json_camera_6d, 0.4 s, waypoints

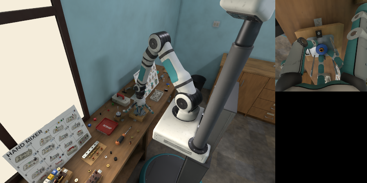R 16 164 1277, -2 80 60, 5 -60 80, 39, tips 0 -27 147, 111 -36 131, 16 22 147, -16 22 147, -113 -37 129. Base. Camera 958, 2 -80 -60
{"arm": {"position": [0.016, 0.164, 1.277], "rotation": [-0.999, -0.044, 0.032, 0.052, -0.597, 0.801], "gripper": 0.039, "thumb": [0.000, -0.027, 0.147], "index": [0.111, -0.036, 0.131], "middle": [0.016, 0.022, 0.147], "ring": [-0.016, 0.022, 0.147], "little": [-0.113, -0.037, 0.129]}, "base": [0.000, 0.000, 0.000]}

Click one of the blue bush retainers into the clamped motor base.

{"arm": {"position": [0.012, 0.162, 1.279], "rotation": [-0.999, -0.043, 0.032, 0.052, -0.597, 0.801], "gripper": 0.039, "thumb": [0.000, -0.028, 0.147], "index": [0.113, -0.037, 0.129], "middle": [0.016, 0.023, 0.147], "ring": [-0.016, 0.023, 0.147], "little": [-0.113, -0.037, 0.129]}, "base": [0.000, 0.000, 0.000]}
